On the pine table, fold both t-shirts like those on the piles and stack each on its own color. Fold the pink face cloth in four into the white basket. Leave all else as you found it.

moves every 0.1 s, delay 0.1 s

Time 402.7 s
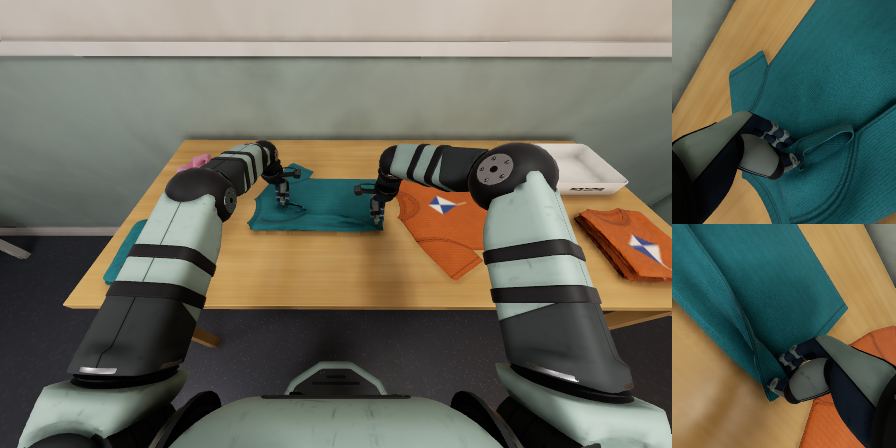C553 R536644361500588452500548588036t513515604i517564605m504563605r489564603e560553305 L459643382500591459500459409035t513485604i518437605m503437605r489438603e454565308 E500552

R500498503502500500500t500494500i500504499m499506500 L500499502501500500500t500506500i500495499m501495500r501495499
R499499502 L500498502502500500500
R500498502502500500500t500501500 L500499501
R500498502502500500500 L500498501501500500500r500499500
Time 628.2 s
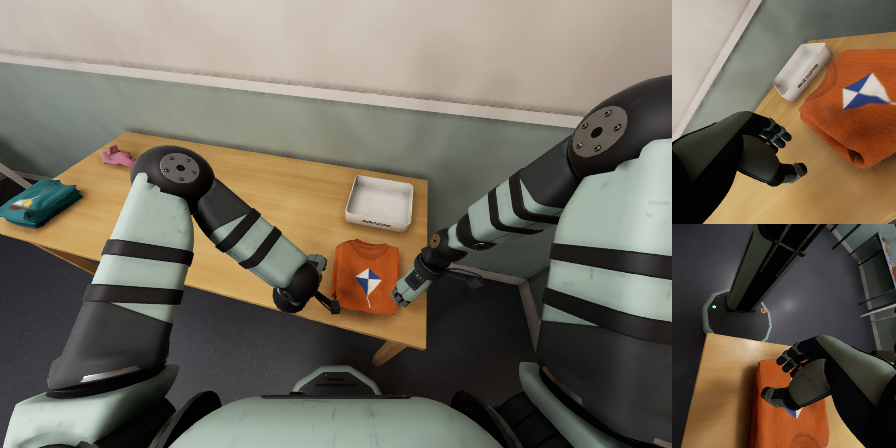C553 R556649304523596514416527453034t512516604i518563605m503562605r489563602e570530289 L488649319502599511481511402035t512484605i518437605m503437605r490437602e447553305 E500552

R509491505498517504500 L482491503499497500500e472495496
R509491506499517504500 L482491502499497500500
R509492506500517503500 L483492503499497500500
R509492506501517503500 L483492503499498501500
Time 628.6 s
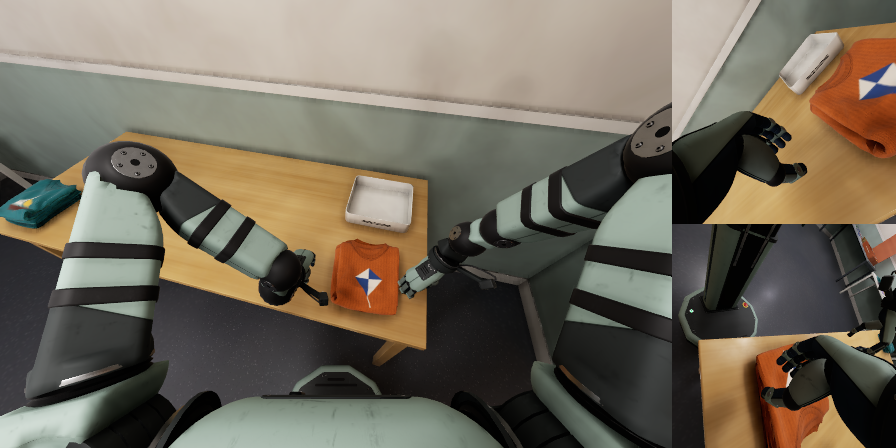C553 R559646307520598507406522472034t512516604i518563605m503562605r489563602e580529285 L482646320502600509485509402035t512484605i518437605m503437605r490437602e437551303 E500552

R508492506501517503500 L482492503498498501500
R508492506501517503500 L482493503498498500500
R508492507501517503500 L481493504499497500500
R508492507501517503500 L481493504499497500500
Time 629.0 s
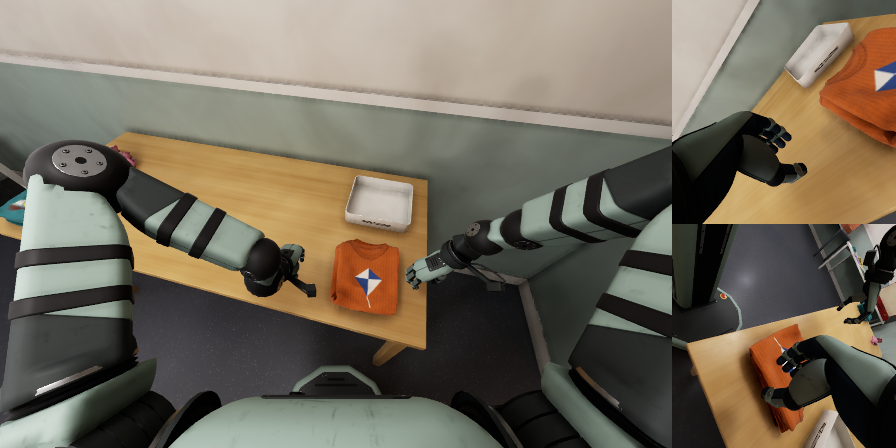C553 R563643309518598504402518496034t512516604i518563605m503562605r489563602e587528280 L475643322501600507488507401035t512484605i518437605m503437605r490437602e426549299 E500552

R508492508501517503500 L482493504499497500500
R509493508500517503500 L482493503499498500500
R508493508500517503500 L481493503499498501500
R508494508501517503500e514503489 L481494504498497500500
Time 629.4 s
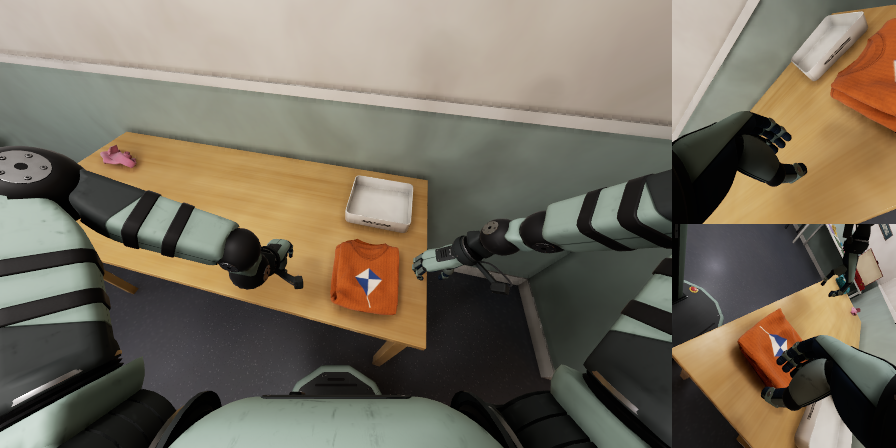C553 R567640314513599500404513524034t512516604i518563605m503562605r489563602e593528276 L467640324500600505492505400035t512484605i518437605m503437605r490437602e416548294 E500552

R508494508501517503500e514503490 L481495504498497500500
R508495508501517503500e512503492 L480495504499497500500
R507495509501517503500 L480494504499498501500
R507496509500517503500 L480495504499498501500
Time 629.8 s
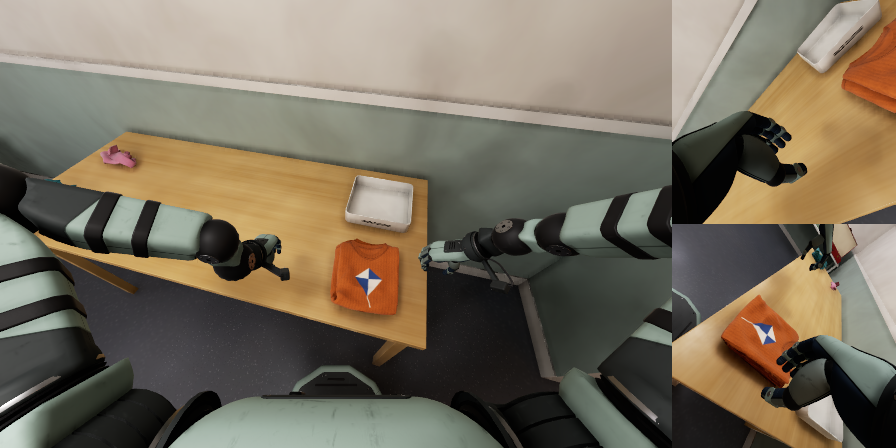C553 R570638317509600499411509544034t512516604i518563605m503562605r489563602e598529272 L460639326500600503495503400035t512484605i518437605m503437605r490437602e407549288 E500552

R507496509500517503500 L480496504498497500500e480507485
R507496509501516503500 L481497503
R506497508501514502500 L483497503499498500500
R504498506501511502500 L487497502
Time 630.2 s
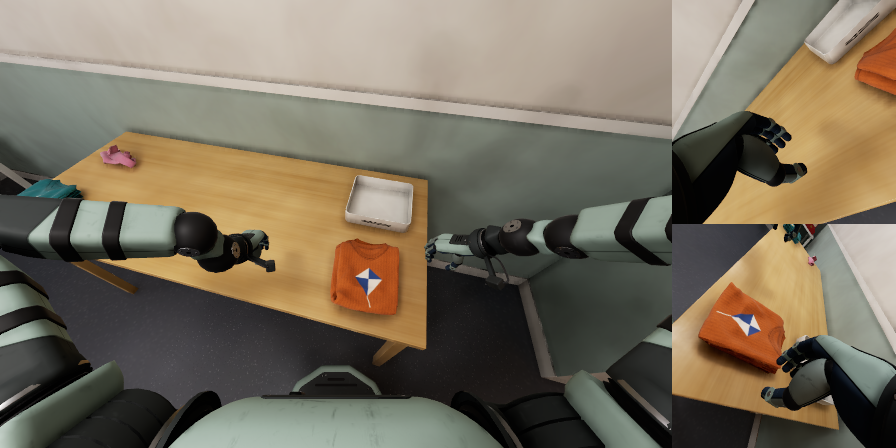C553 R573637321504600498425505566034t512516604i518563605m503562605r489563602e601529269 L451637328500600500499500400035t512484605i518437605m503437605r490437602e399551281 E500552

R503499504500508501500 L491498501
R502499501500504501500 L496499500500499500500
hold
hold
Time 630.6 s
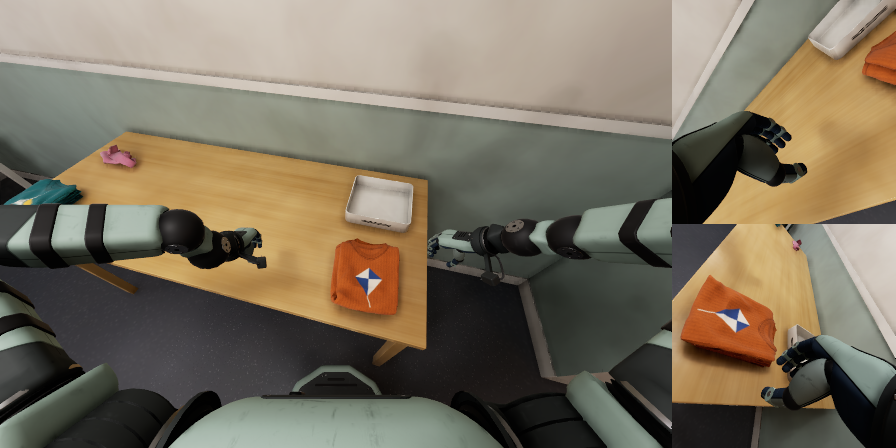C553 R574636323503600498430504571034t512516604i518563605m503562605r489563602e601530269 L449637328500600500500500400035t512484605i518437605m503437605r490437602e397551280 E500552

B500501500
B501506497
R499499499 B503515493
B505526487
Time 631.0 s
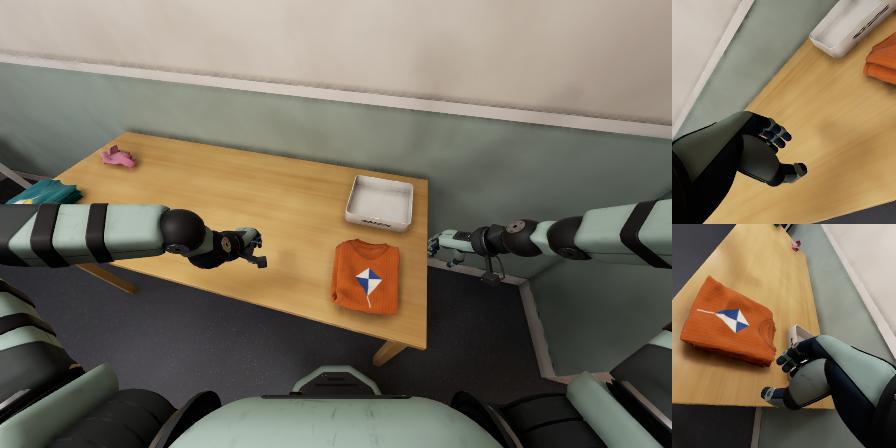C553 R573637323502600498430503571034t512516604i518563605m503562605r489563602e599530269 L448636328500600500500500400035t512484605i518437605m503437605r490437602e396551280 E500552

L495501500 B506537482
B508547478
L496500499500500500500 B510555474
B512560472
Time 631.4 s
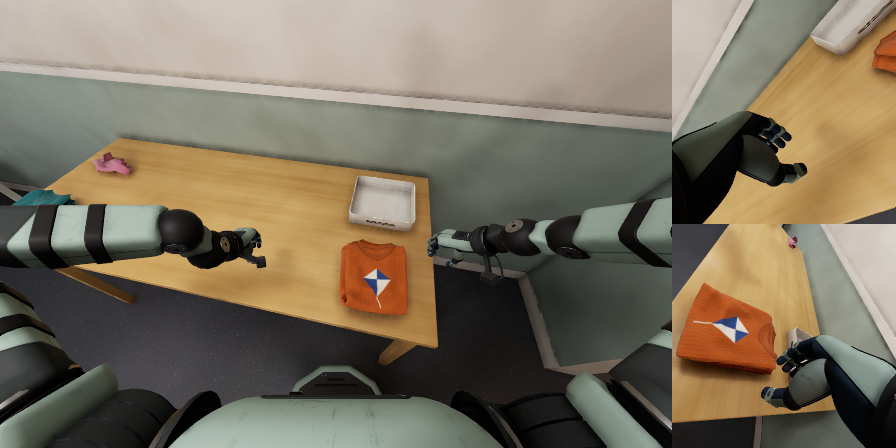C553 R573636323502600498430503571034t512516604i518563605m503562605r489563602e597529269 L448636328500600500500500400035t512484605i518437605m503437605r490437602e393551281 E500552

B512563470
B512565469
B512564468
B512562470
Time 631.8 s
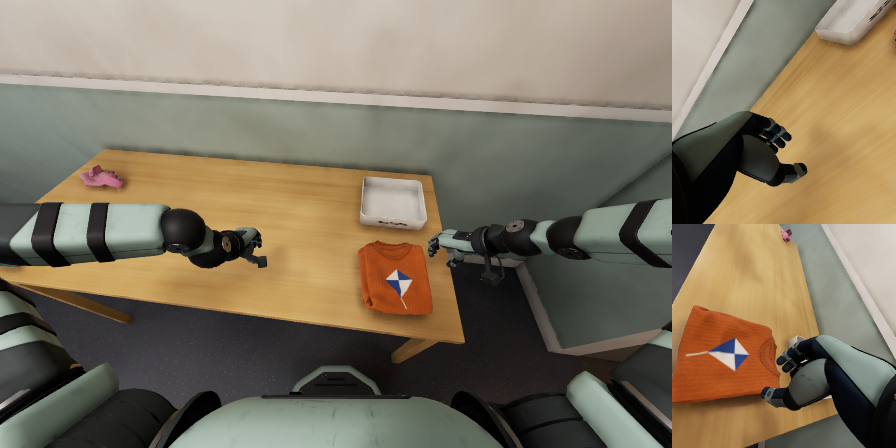C553 R574637323503600498430504571034t512516604i518563605m503562605r489563602e601530269 L449637328500600500500500400035t512484605i518437605m503437605r490437602e398551280 E500552

B511557473
B510551476
B508543479
B506533484
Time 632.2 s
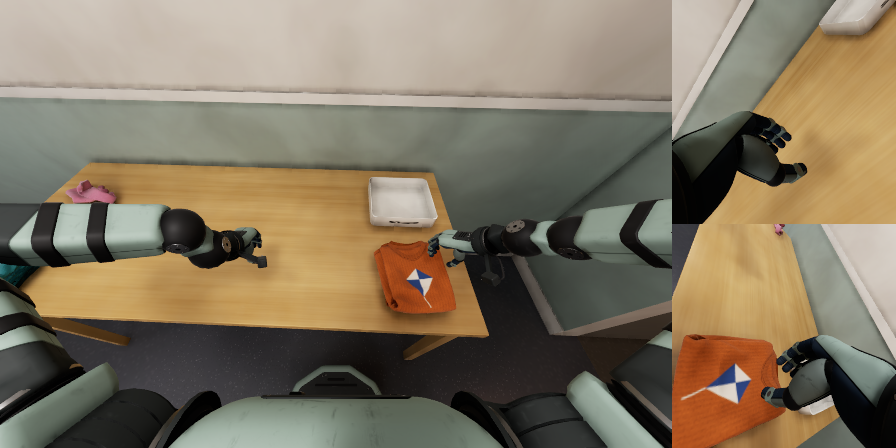C553 R574636323503600498430504571034t512516604i518563605m503562605r489563602e601530269 L449637328500600500500500400035t512484605i518437605m503437605r490437602e397551281 E500552

B504522489
B502511494
B500505498
B500504500
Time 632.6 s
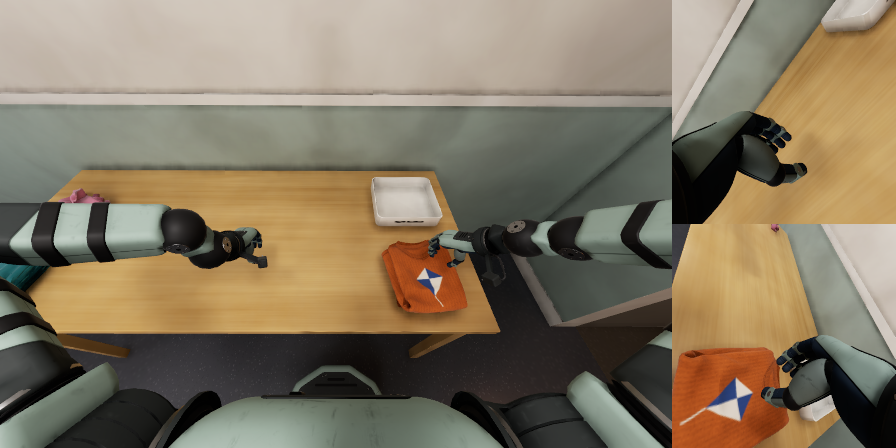C553 R574636323503600498430504571034t512516604i518563605m503562605r489563602e602530268 L449637328500600500500500400035t512484605i518437605m503437605r490437602e399551280 E500552

B501509501
B501514500
B501519500
B501523500
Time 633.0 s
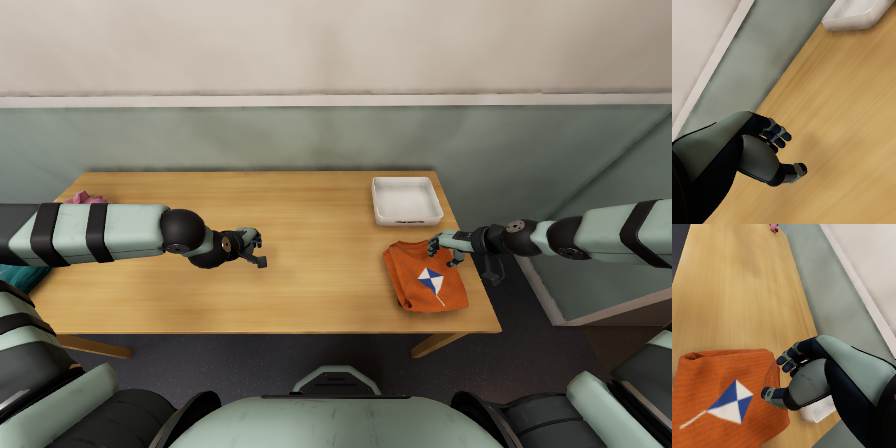C553 R573637323502600498430503571034t512516604i518563605m503562605r489563602e599530269 L448636328500600500500500400035t512484605i518437605m503437605r490437602e395551280 E500552

B502528500
B502532500
B503536500
B503540500
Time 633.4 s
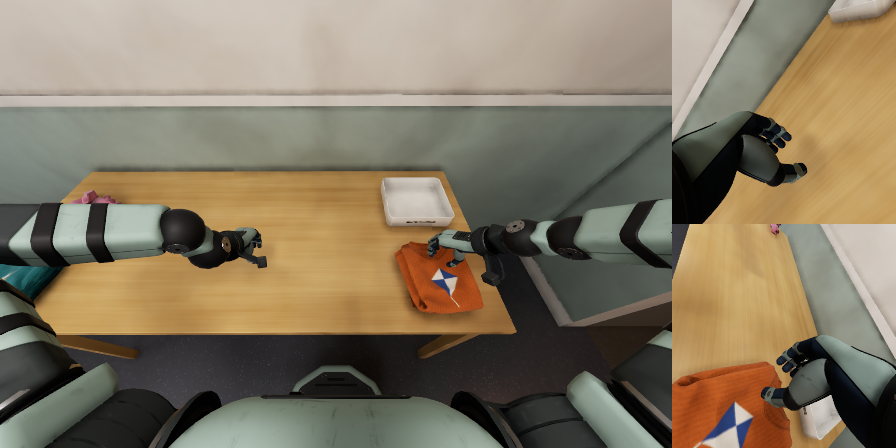C553 R574637323502600498430503571034t512516604i518563605m503562605r489563602e599530269 L448636328500600500500500400035t512484605i518437605m503437605r490437602e395551280 E500552

B503543500
B503547500
B503551500
B504555500
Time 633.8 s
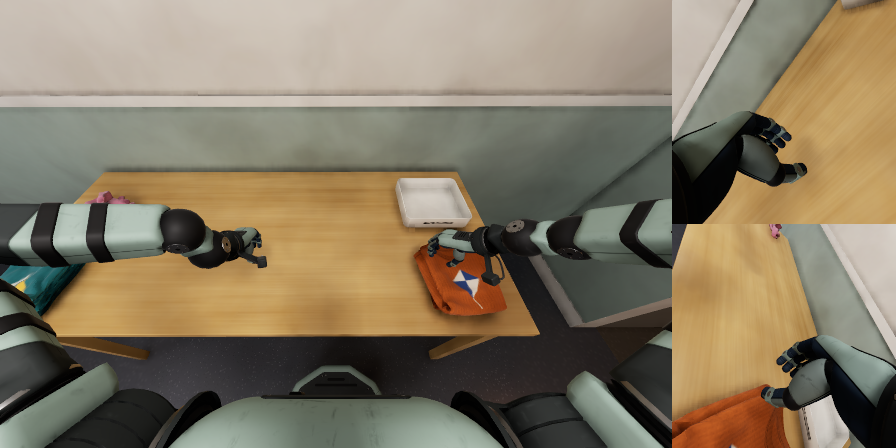C553 R574637323502600498430503571034t512516604i518563605m503562605r489563602e601530269 L448636328500600500500500400035t512484605i518437605m503437605r490437602e397551280 E500552

B504558500
B504560501
B504563501
B504565500
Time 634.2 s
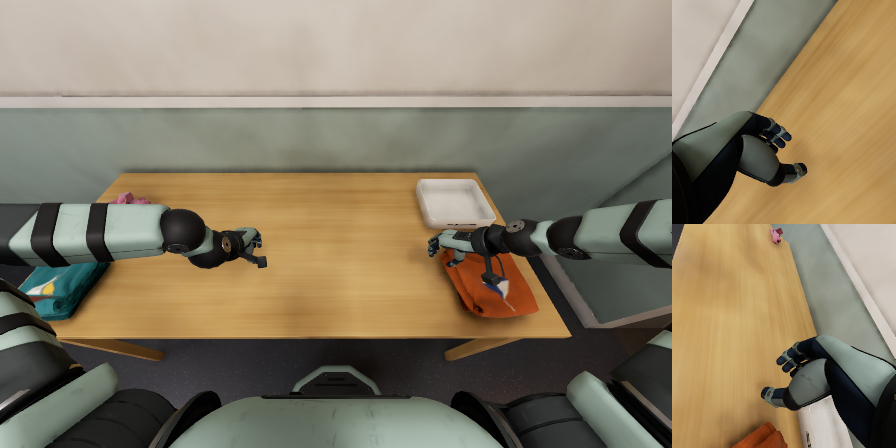C553 R574637323502600498430503571034t512516604i518563605m503562605r489563602e598530269 L449636328500600500500500400035t512484605i518437605m503437605r490437602e394551280 E500552

B504567500
B505568500
B505570500
B505572500
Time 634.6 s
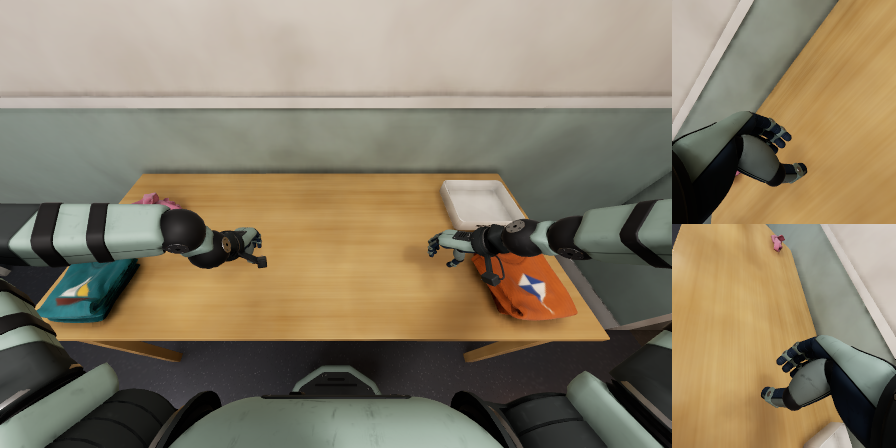C553 R574636323503600498430503571034t512516604i518563605m503562605r489563602e597530269 L449636328500600500500500400035t512484605i518437605m503437605r490437602e394551280 E500552

B505573500
B505574500
B505575500
B505575500
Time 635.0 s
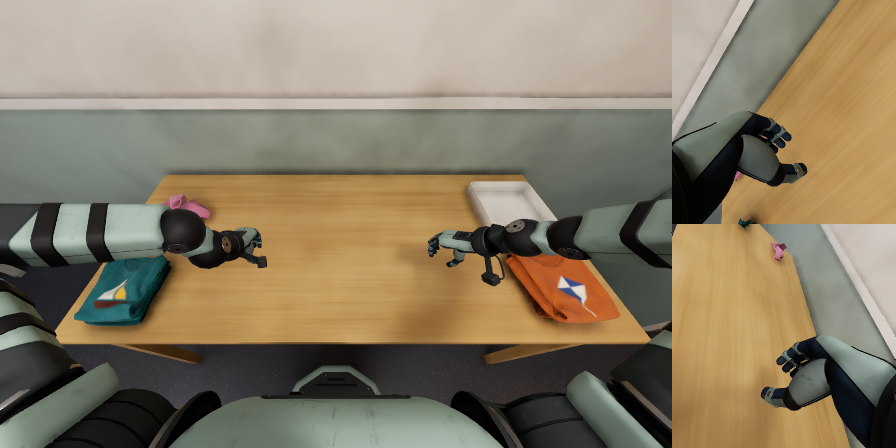C553 R574636323503600498430504571034t512516604i518563605m503562605r489563602e601530269 L449636328500600500500500400035t512484605i518437605m503437605r490437602e397551280 E500552

B505575500
B505573500
B505573500
B505572500
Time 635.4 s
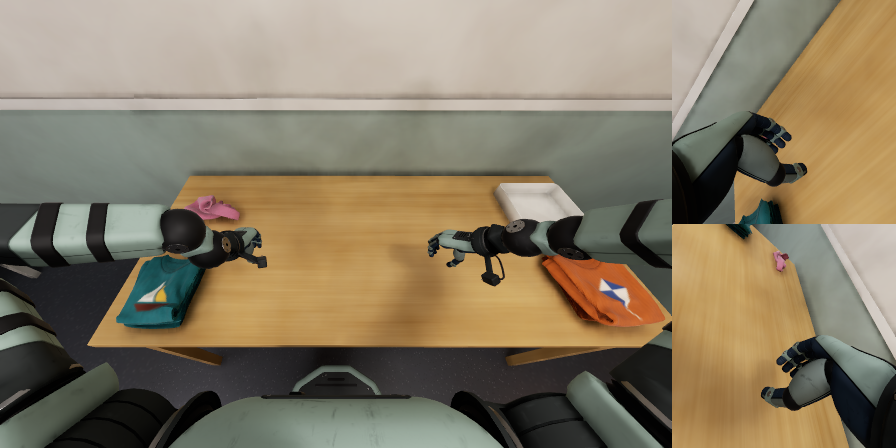C553 R574636323503600498430504571034t512516604i518563605m503562605r489563602e598530269 L449636328500600500500500400035t512484605i518437605m503437605r490437602e394551280 E500552

B504571501
B504569501
B504567500
B505566500
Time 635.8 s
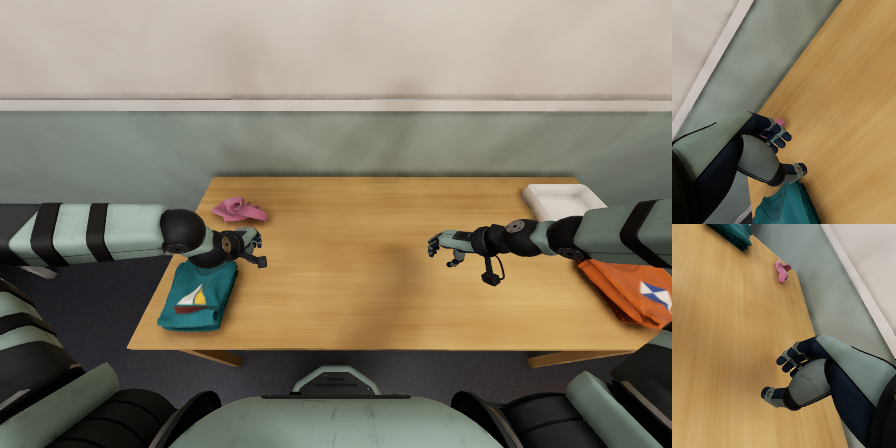C553 R574636323503600498430504571034t512516604i518563605m503562605r489563602e602530269 L449637328500600500500500400035t512484605i518437605m503437605r490437602e398551280 E500552

B505563500
B504561500
B504558500
B504555500
